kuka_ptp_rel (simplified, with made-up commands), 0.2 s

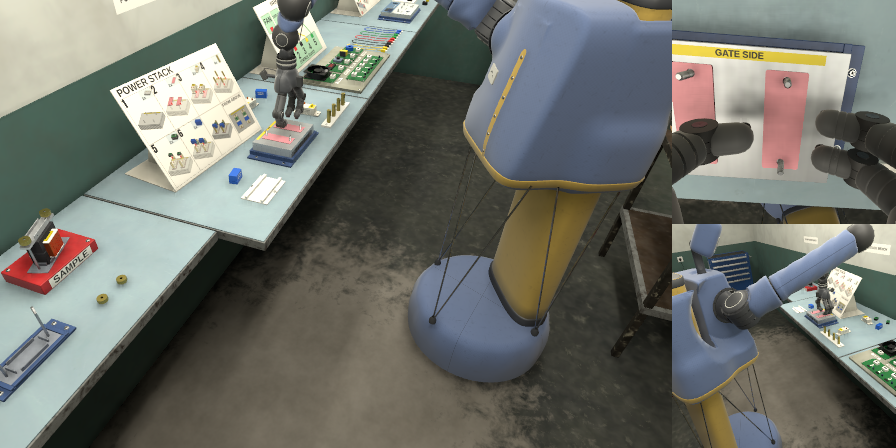R joints 120 34 -123 109 -67 18 -83, 739 -187 889, 1 0 -100, -43 -91 0, 44, tips 0 -34 158, 15 32 159, -15 33 160. Torso joints 560. Base. Camera 752 1184 1579, -10 -77 -63, -99 11 3

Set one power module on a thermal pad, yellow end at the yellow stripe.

PTP_REL {A1 3.42, A2 1.42, A3 0.48, A4 3.33, A5 0.58, A6 -2.69, A7 2.06}
GRIP(45.3)
